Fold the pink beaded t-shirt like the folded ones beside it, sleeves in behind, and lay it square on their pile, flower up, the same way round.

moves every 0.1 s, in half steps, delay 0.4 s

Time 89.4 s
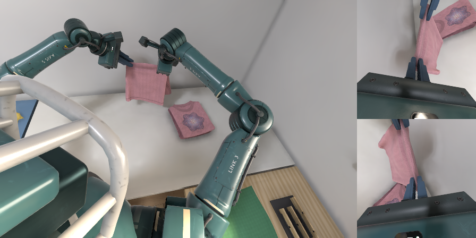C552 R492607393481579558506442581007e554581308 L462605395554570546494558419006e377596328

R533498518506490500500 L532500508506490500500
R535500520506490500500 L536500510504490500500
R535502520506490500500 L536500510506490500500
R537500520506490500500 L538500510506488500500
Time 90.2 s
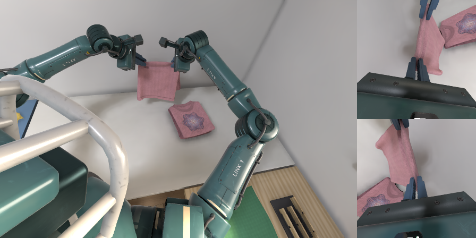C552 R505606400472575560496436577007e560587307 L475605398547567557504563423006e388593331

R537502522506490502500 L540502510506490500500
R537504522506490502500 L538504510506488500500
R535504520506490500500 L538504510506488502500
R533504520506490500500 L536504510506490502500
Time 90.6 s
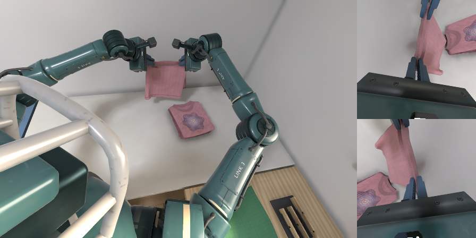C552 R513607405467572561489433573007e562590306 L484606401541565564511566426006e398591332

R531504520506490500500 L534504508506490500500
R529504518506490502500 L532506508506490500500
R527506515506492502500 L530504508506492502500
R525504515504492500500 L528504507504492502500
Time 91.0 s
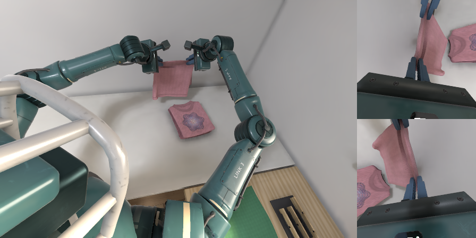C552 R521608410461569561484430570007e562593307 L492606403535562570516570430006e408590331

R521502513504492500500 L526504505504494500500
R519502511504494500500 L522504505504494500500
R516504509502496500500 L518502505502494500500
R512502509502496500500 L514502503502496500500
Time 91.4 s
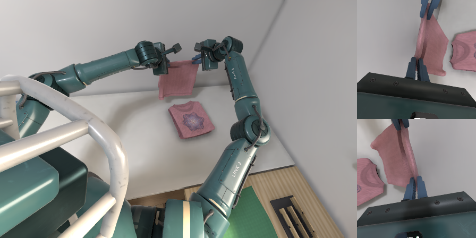C552 R528609414456566560480427566007e560595309 L500608405529560575520573434006e418590329

L506500502
hold
R500500500
hold
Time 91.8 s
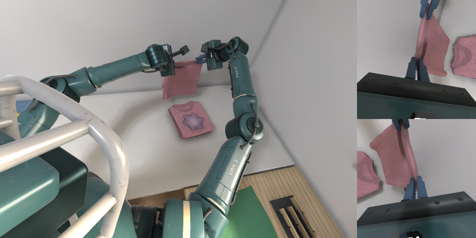C552 R532610416453565559477426563007e557596311 L505608406525558577523574437006e426590327

hold
hold
hold
hold
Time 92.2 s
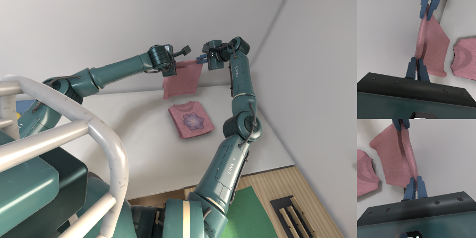C552 R533610417452565559476426563007e556595312 L505608406525558578523574437006e428590327

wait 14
R502504500500500502500 L500506500
R502510500 L500512500500498502500
R502514500 L500516500
R502514498502500500500 L500516498
R502516498 L500516498
R502518498 L502516496
R500516498 L500516496
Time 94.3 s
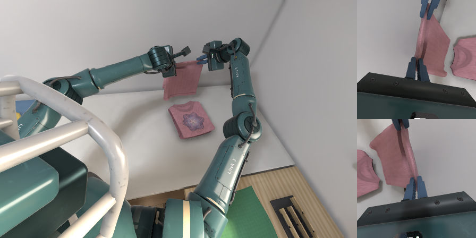C552 R533611417452565559477426563007e556596312 L505610406524558578523574437006e428591327

R502516496 L500516496502498500500
R502518494 L502518496
R504520494 L502520494
R502520492 L502522492
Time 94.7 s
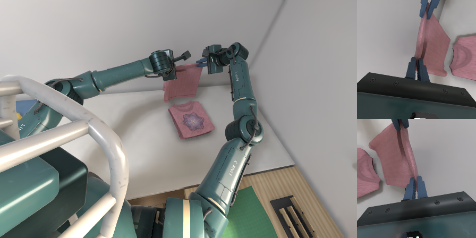C552 R534615416452564559477425562007e559599311 L506613406524558578523574437006e428592327

R505520490502498500500 L503520488
R507518488 L505518486
R507514486 L507514486
R507510482 L507510484
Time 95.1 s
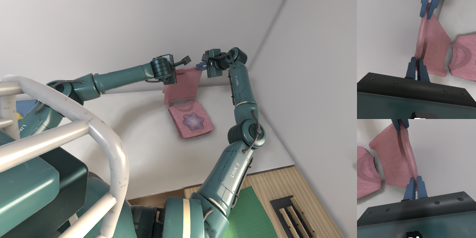C552 R534619415452564560477425562007e561601309 L506617405523558578524575438006e427594328

R507508480 L507506478
R509504478 L507504476502498500500
R509502476 L509504476
R509504474502500500500 L511504475
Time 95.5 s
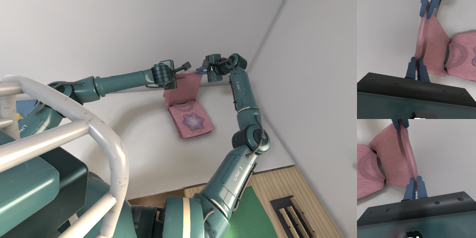C552 R535622413451564560477425561007e565604306 L507621402523557578524575438006e426596328

R511504473 L509504472
R511504473 L509504472
R509506474 L509504474502500502500
R509508474e522500471 L509506474
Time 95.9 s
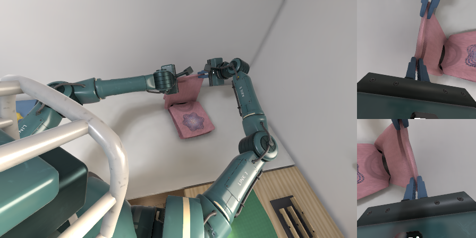C552 R537624408451564560477425561007e570606302 L509623397523557579524575439006e426595328

R511506475 L509508474
R511506475 L509508474
R509510474502500502500 L509510474
R509510474 L509510474
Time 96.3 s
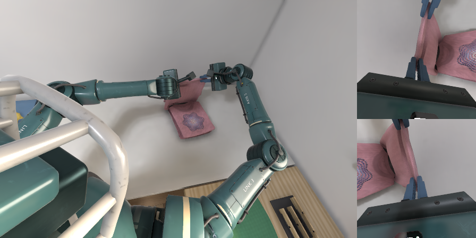C552 R539625403451563560477424561007e576607296 L511623392523557579524576439006e426595328

R509510476 L509512476
R509512478 L507514478502500500500
R509516478 L509516478
R509518478 L509518478
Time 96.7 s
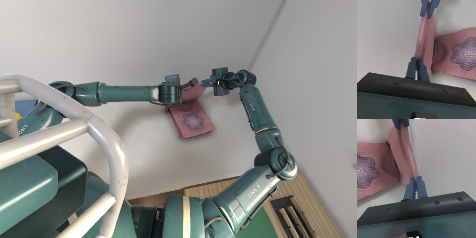C552 R541627397451562561478424560007e580608290 L513625386522556580523576440006e427595328

R507520480 L507520478
R509522480502500500500 L507520480
R509522480 L507520480
R507520480 L507520480
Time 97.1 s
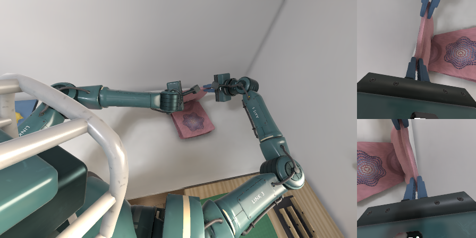C552 R543630391451562561478423560007e583609284 L515628381523556580523577440006e429596328

R507520480 L507522480502500502500
R507520482 L507522482
R509520482502500500500 L507520482
R507520484 L505520482
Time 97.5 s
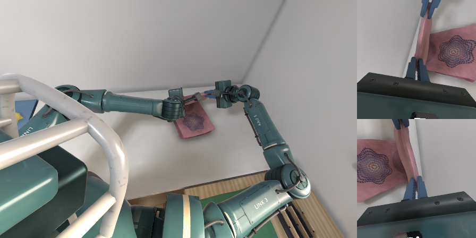C552 R545634387450561561478423560007e586611279 L517633376523556580523577440006e430598327

R507522484 L505520482
R507522484 L505520484
R507520484 L507522484
R507520484 L507520484502500500500
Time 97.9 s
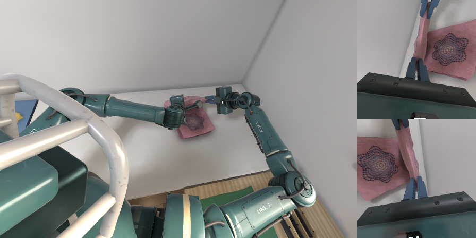C552 R546639383450561562478422559007e588612275 L519638372522555580522577441006e432600327

R507520484 L505520484
R507520484502500500500 L505520484
R505518486 L505520484
R507518486 L505518486
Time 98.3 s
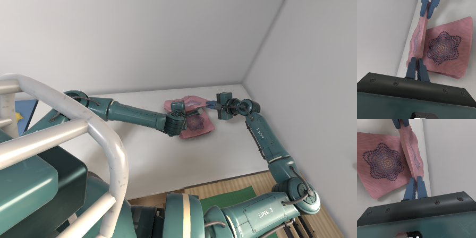C552 R548643379450561562478422559007e589613271 L520642368522555580522577441006e434602326

R507518486 L507518486
R505518486 L507518486
R505518486 L505518486
R507516488 L503516488502500500500
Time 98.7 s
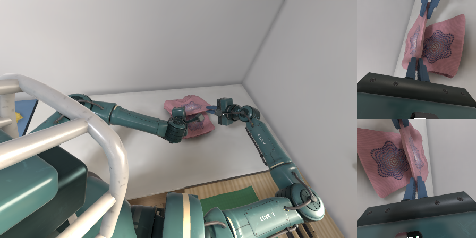C552 R549648376450560562478422558007e590614267 L521647365522555581522578441006e435604326

R505516488 L505514486
R505514488502500500500 L505514486
R507512488 L505514488
R507512486 L505512488
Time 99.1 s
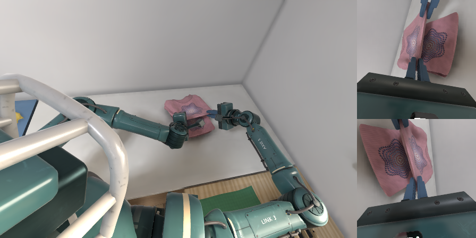C552 R550652373450560562478422558007e591614264 L523651362522554581522578441006e437606325

R505512488 L503512488
R505510488 L503510488
R505508488 L505508488
R505508488 L505508488502498502500
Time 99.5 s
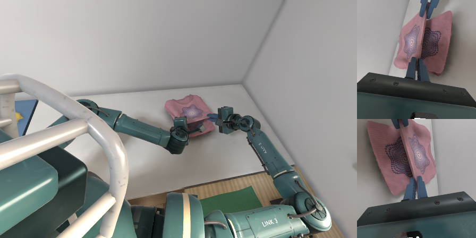C552 R551655370450560563478421558007e592614261 L524654359523554581522578442006e439608324

R505506490 L503506490
L502504494500500500500
hold
hold
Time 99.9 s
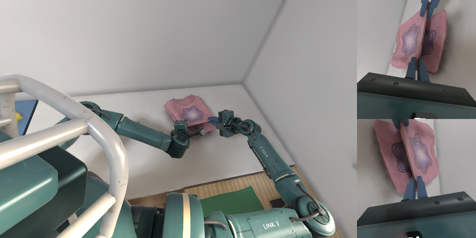C552 R552657367450560563478421558007e592614259 L525656357523554581522578442006e440609323

hold
R500500500
R500502500
R502504498502500500500 L500502496502500500500
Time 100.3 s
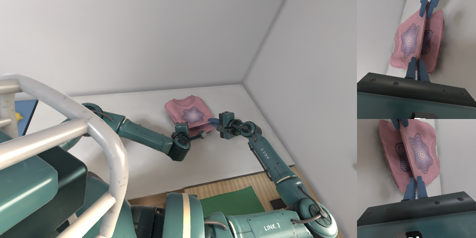C552 R553658366450560563478421558007e592613258 L525657355522554582522579442006e441610322

R504506494 L502502494
R504504492502500500500 L504504492502500500500
R504504492504500502500 L504504492502500500500e506512496
R504504492 L505504490502500500500e500528498
R504504492502500500500 L505504490502500502500e502534496
R504502492502500500500 L502504492e500532496
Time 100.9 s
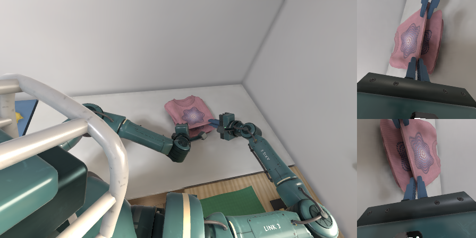C552 R553659365450559563478421557007e592613257 L525658355522553582522579443006e442610322

R504504494 L502502494502500500500e500532496
R502504496502500500500 L502502496e500528496
R502502498 L502502498502500500500e500518496
R502500498 L500500498
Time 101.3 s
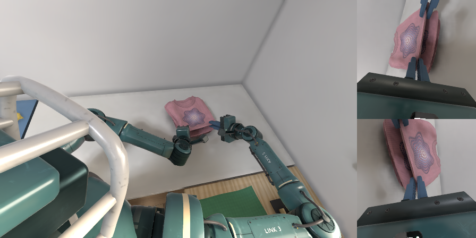C552 R554660364449558564479420555007e593613255 L526659353522552583521580444006e442615321

hold
hold
hold
hold
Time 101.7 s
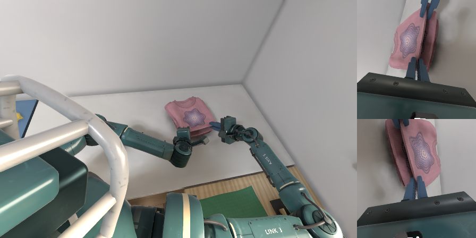C552 R555661363449557565479419555007e593613254 L527659352522551583521581445006e442621320

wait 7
R500498500500500500515 L500498500500500500516
hold
R500496500 L500496500
R500496498 L500498498
R502494498 L500496496
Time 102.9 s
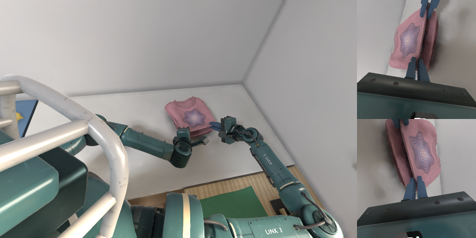C552 R555661363449557565479419555008e593613254 L527659352522551583521581445008e442621320

R504492494 L498492494
R507490490498500500500 L497490490
R509488486496500500500 L495488484496498498500e498484504
R511484485496500498500 L495486478e498478504
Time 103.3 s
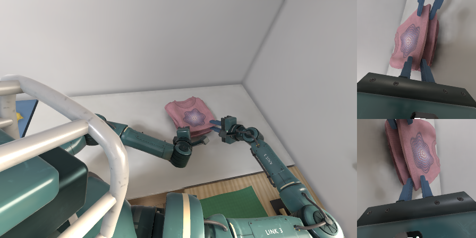C552 R555660363449557565479419555022e593613253 L527658352522551583521581445022e442620321

R515480481494500498500 L493482476496500500500e498480504
R519474477494500498500 L493478472494500498500e498482504
R519470475492500498500 L492472470492500498500e496472506
R517462475490500495500 L492464470490500497500e496466506
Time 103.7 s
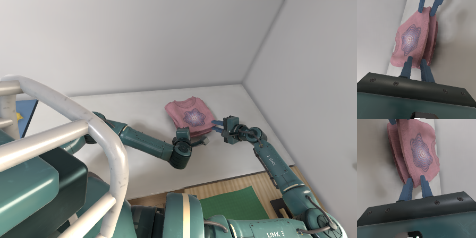C552 R557657360449558564479420556022e593612252 L526656349522552583522580444022e442619321

R515454477488500495500 L491456472486500495500e490468507
R513446483484500495500e500490494 L493448478484500493500e490466507
R509442486482498495500e499502512 L495442484484500493500e490452505
R507438490480498493500e499506526 L499440488482500493500e488456505
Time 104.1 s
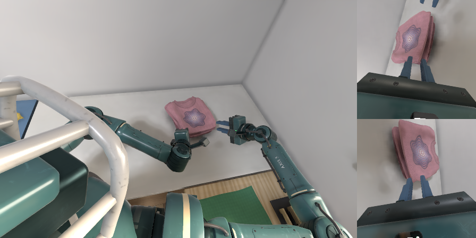C552 R561651355451563561477424561022e593609247 L524650342523556580523577440022e441613322

R504436492480500491500e498504536 L498436492480500493500
R502440496480500493500e500500542 L498440496480500493500
R502448498482500493500e498496544 L500446498482500493500
R502460498486498495500e496494536 L500458498486500495500e496490500
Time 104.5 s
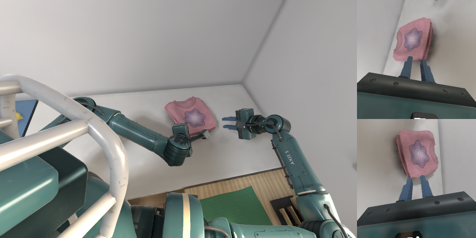C552 R563639352454571552474432569022e593607247 L523639337526563573527568431022e439605324

R500472496490498497500 L498472498490500497500e498494500
R500484498494500498500 L500486500
hold
hold
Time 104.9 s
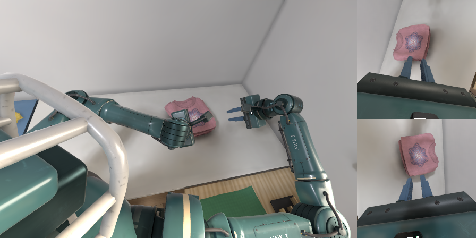C552 R564627351458580543471443577022e593607255 L523627336529571564530557423022e437599325

L500500500
hold
hold
R501504516500500500485 L489504511498498500485
R502508532500502498500 L479508521
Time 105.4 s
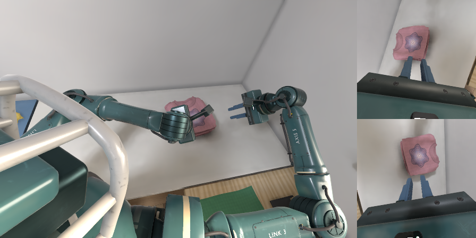C552 R564623351459582539470447580022e592606259 L523623336530574561530553421022e436598324

R502512540500502496500 L472512529498498502500
R504514544502502496500 L470514530496498502500
R503516548502502494500 L468516532496498502500
R501518550500502494500 L466518536496498502500
R501520554500504494500 L464520538496498502500
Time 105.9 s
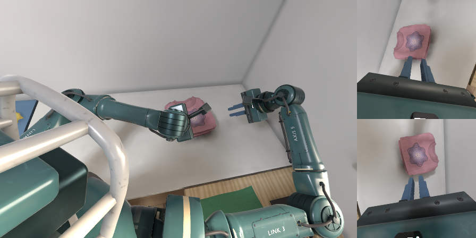C552 R565624354460583539470448580008e592607262 L520624338529574560531552421022e434599326

R503522556500504494500 L464524540496498504500
R501526556500504494500 L466526542496498504500
R499528556502504494500 L466528544496498504500
R495528554502504494500 L468530544494496502500
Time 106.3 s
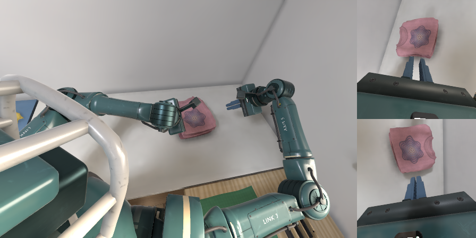C552 R565627363463584540469448580003e589607271 L514627345528576559531551420015e427601329

R495530554502504494500 L470530544494496502500
R493534554502504494500 L472534547496496504500
R489538554502504492500 L474536547496498506500
R489540554502504492500 L473538549494498506500
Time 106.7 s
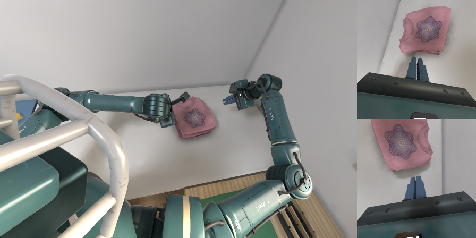C552 R565633377468585542469449580003e585609281 L506633355525579557531549419005e419605331

R489542554502504494500 L473542549494496504500
R489544550502506494500 L478544545494496504500
R490544542502506494500 L482544539494496506500
R494540530502504494500 L486542529496496506500
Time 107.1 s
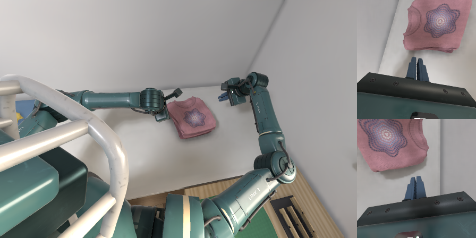C552 R564641389474586544469450581003e579610291 L499640365521581554532547417005e414608332

R495540522502502494500 L493538522496498504500
R495536514 L497536516
R495534510 L497534510
R496532506 L500530508
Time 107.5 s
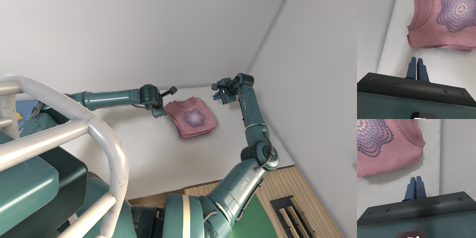C552 R561650399479587546469450581003e573613299 L494650375516585550533543416005e412612332

R494528504 L500528506
R496524502 L502526504
R498520502 L502520502
R498510500 L502510500
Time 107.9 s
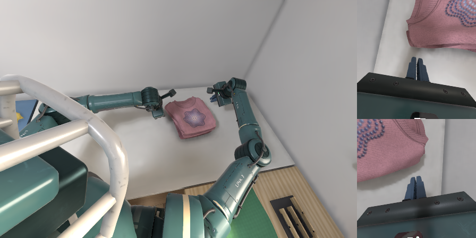C552 R560659403482587546469450581003e570616302 L493658379514586549533542415005e413616332

hold
R500500500
hold
L502500500
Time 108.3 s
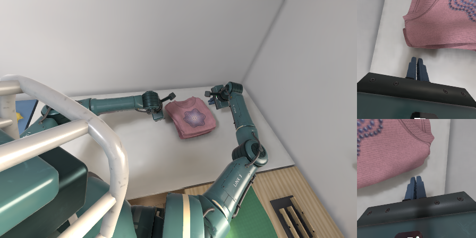C552 R559664403482587547469450581003e569618302 L493664380514586549533542416005e414618332

R498502500 L504502502
R496506498 L506504504
R494508498500502500500 L508506506
R494508498 L510504507
R494508500 L510504505
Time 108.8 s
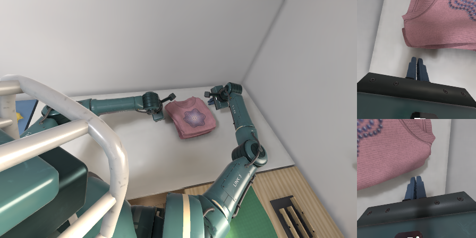C552 R559665403482587547469450581003e569618302 L493664380514586549533542416005e414618332

R494508500 L508504504
R492506498 L510502505
R492504498 L510502507
R492502498 L510500507
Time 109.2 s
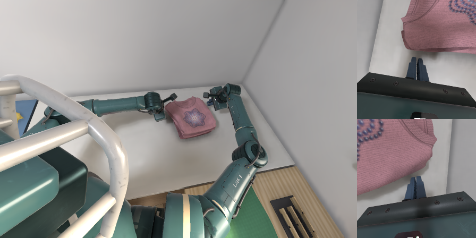C552 R558666403482586547469450581003e569619302 L495665381514586549533542416005e416619331

R490500497 L510500505
R492500496 L512498503
R492498496 L510498505
R490496497 L510498505500500500497
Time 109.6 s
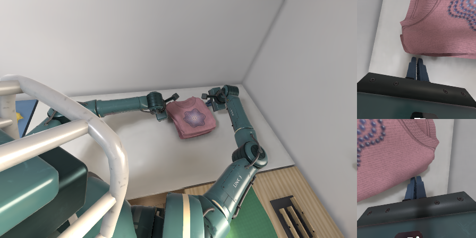C552 R556667403482586547469450581003e569620301 L497666383514586549533542416005e419619331

R490494497 L510496505
R492494496 L510496503
R492494496 L508496502500500500507
R492494498 L508494502
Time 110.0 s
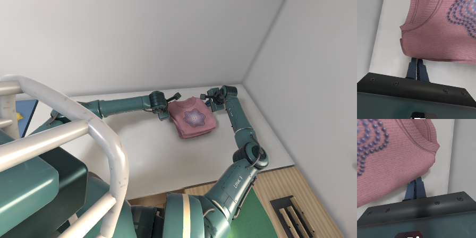C552 R554667402482586547469450581003e570620301 L499666384514586549533542416005e421618330

R492492498 L510494505
R492492496 L510494505
R492492496 L508494504
R490492497 L510494503
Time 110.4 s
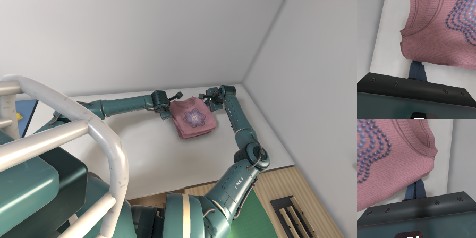C552 R552666401482586547469450581003e571619300 L501665384514586549533542416001e424618329

R488492497 L512494503
R502504502500500500500 L498502498
hold
hold
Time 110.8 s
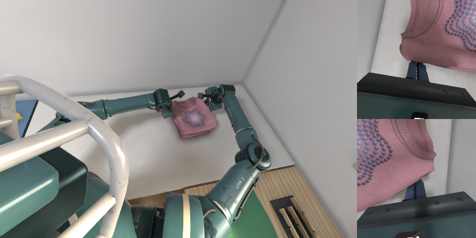C552 R551664400482586547469450581003e571619300 L503664385514586549533542415004e427617329

hold
hold
hold
R498498500 L500498500
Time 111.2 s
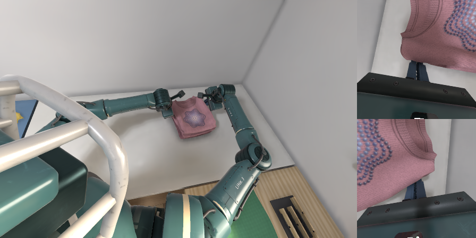C552 R551664401483586547470450581003e571619300 L503664385514586549533542415004e426617329

R498496500498498500500 L500494500
R498494502 L500492500
R498494502 L502492500
R498494500 L502492502
R498494498 L504494502
R496496498 L504496502
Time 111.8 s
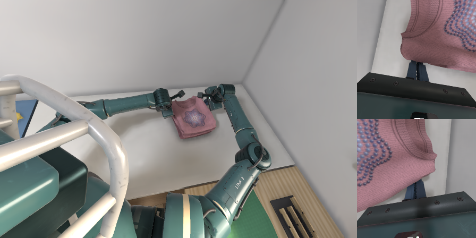C552 R551664401482587547469450581003e571618300 L503663385514586549533542416004e426617329

R494498498 L506498502
R492498498 L508498502
R492498496 L510498503
R492498496 L508498502
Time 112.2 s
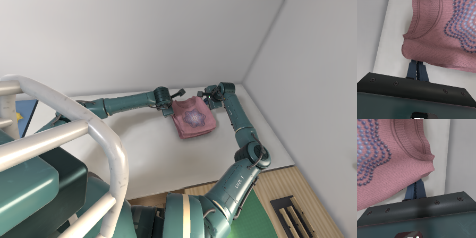C552 R550663401482587546469450581003e571618300 L503661385514586549533542416004e427616329

R492500498 L508500502
R492500498 L506500504
hold
L502500500500502500500
